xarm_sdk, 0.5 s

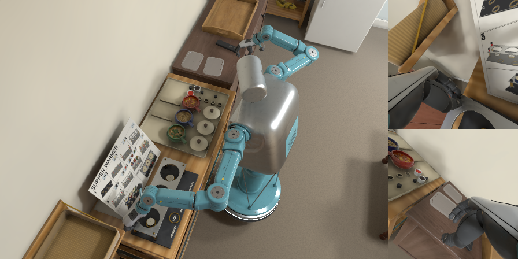R 355 -438 178, 0 0 -100, 99 16 0, 37, tips 15 21 124, 24 73 125, 7 73 125. L 356 758 108, 0 0 -100, -35 -94 0, 8, tips 14 -33 125, 25 -54 126, 6 -59 126. Base. Camera -83 1062 1579, 25 -51 -82, -87 -49 3
right.set_servo_cartesian([355.0, -438.3, 177.8, 179.9, 0.1, 99.5])
right.set_gripper_position(329)
right.move_thumb(15.3, 20.7, 124.2)
right.move_index(24.0, 72.8, 125.0)
right.move_middle(6.8, 73.0, 125.1)
left.set_servo_cartesian([356.1, 757.5, 108.0, 180.0, 0.1, -20.2])
left.set_gripper_position(71)
left.move_thumb(13.9, -33.3, 124.5)
left.move_index(24.7, -53.8, 125.6)
left.move_middle(6.4, -58.9, 125.5)
base.move(0.0, 0.0, 0.0)

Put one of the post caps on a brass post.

right.set_servo_cartesian([355.1, -438.1, 177.8, 179.9, 0.1, 99.5])
right.set_gripper_position(331)
right.move_thumb(15.4, 20.5, 124.2)
right.move_index(24.0, 73.0, 125.1)
left.set_servo_cartesian([356.4, 757.5, 107.1, 179.9, 0.1, -20.2])
left.set_gripper_position(118)
left.move_thumb(13.5, -30.1, 124.5)
left.move_index(24.6, -56.7, 125.6)
left.move_middle(6.3, -61.9, 125.3)
base.move(-0.1, 0.1, 0.0)
